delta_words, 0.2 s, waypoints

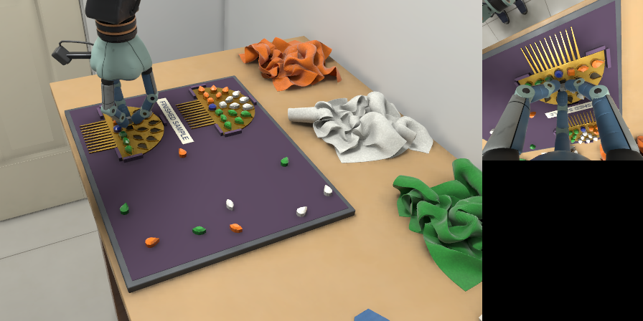R -176 491 712, 0 100 0, 42 0 91, 10, tips 0 -13 146, 12 6 146, -11 6 146. Base. Camera 1335, 2 63 77, 100 -3 0

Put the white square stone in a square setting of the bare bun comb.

R down 3 close 4t500501500i499498499m501498499
